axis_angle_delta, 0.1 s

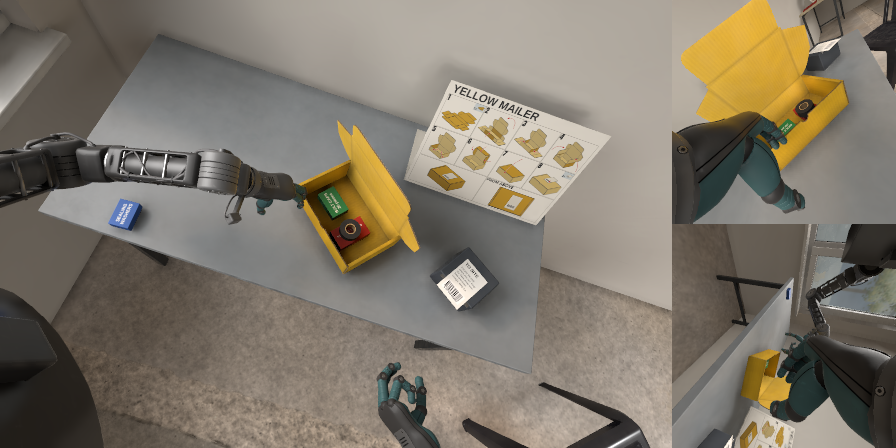R 494 -372 187, 80 39 -47, -44 90 0, 35, tips 15 22 124, 24 72 125, 6 72 125, -10 40 66. L 526 90 102, 4 -2 -100, -93 36 -4, 77, tips 15 -1 124, 24 -92 126, 7 -93 125, -10 -40 66. Base. Camera 336 -186 913, 31 18 -93, 78 -62 14

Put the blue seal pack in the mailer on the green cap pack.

right position: 0.0 0.0 0.0; rotation: -0.69 0.11 -0.71 0.1; gripper: 3.5; thumb: 0.1 0.0 -0.1; index: 0.0 0.0 0.0; middle: 0.0 0.0 0.0; ring: 0.0 0.0 0.0
left position: -3.7 3.6 -1.3; rotation: -0.01 0.11 -0.99 4.5; thumb: 0.0 0.1 0.0; index: 0.0 0.0 0.0; middle: 0.0 0.0 0.0; ring: 0.0 0.0 0.0
base: 0.0 0.0 0.0
